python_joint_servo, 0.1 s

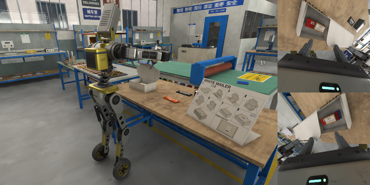R joints 81 50 -78 100 104 -67 69, 471 -113 273, 7 56 -82, -36 -76 -55, 70. L joints 99 39 -104 84 129 -64 42, 498 98 273, -7 -56 -82, 16 -82 55, 70. Torso joints 473. Base. Camera -779 -1121 576, 69 64 -35, 68 -74 -1
right.servo_j([1.405, 0.865, -1.358, 1.748, 1.823, -1.172, 1.205])
right.gripper.move(0.070)
left.servo_j([1.728, 0.689, -1.818, 1.465, 2.245, -1.115, 0.734])
left.gripper.move(0.070)
torso.move(0.473)
base.move(0.000, 0.000, 0.000)

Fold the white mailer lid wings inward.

right.servo_j([1.345, 0.853, -1.369, 1.720, 1.785, -1.137, 1.064])
left.servo_j([1.657, 0.669, -1.808, 1.429, 2.204, -1.094, 0.606])
left.gripper.move(0.069)
